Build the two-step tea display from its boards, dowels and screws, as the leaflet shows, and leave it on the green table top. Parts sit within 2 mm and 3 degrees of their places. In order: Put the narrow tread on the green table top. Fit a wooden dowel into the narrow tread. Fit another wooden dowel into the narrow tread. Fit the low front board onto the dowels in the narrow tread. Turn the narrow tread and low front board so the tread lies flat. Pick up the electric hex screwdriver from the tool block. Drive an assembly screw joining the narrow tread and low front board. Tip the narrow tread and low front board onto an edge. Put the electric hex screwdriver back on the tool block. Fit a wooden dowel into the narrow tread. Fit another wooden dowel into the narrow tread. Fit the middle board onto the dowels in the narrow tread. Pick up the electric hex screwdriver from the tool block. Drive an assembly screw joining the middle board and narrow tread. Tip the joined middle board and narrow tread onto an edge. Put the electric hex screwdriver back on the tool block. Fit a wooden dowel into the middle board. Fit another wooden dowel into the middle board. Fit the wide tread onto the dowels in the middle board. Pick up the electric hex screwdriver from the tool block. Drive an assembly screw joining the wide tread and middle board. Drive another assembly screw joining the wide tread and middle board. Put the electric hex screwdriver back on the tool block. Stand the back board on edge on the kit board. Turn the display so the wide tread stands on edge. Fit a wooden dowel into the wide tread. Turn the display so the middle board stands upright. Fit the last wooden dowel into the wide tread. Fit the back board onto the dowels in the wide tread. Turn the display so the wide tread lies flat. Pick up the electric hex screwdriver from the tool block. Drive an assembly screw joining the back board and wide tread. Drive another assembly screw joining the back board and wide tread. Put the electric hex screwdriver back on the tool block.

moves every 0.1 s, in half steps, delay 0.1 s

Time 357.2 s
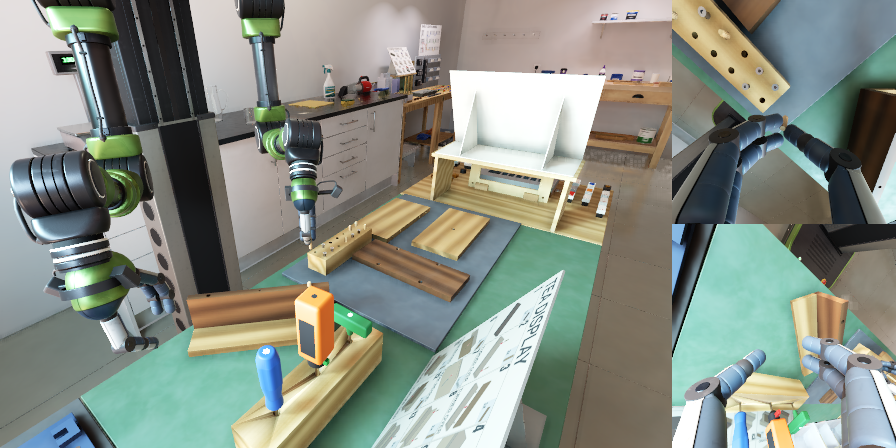C527 R430594351523592533498466594039t500471646i512528647m488527647e387563426 L480603430502600505502505400000t500508644i512490646m488493645e451565525

L408490417502524502500t500499499i500504498
L406490417502522502500t500499500i500503499
L406490417502522502500t500500501m500499500
L406492417502520500500
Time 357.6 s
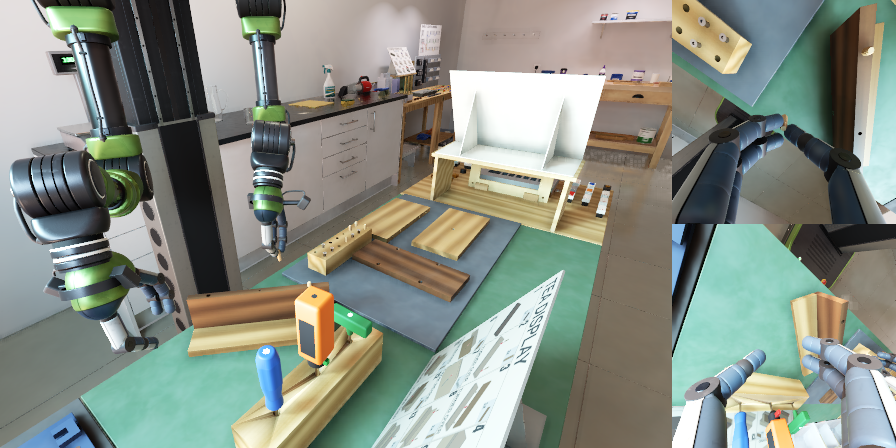C527 R430594351523592533498466594039t500471646i512528647m488527647e387563426 L463601415502600507486507401000t500509645i512491646m488493645e452563512

L406494417500520500500t500499500i500502500m500498501
L408496417500520502500t500499499i500501500
L408496417500520502500
L413496424502518502500
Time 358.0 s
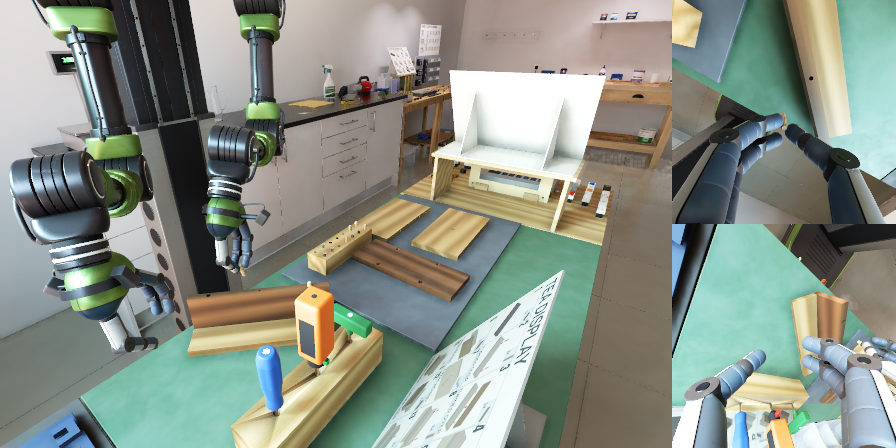C527 R430594351523592533498466594039t500471646i512528647m488527647e387563426 L444600397503600508472509404002t500510646i512490647m488491646e448557492

L439496448500512500500
L471496477
hold
hold
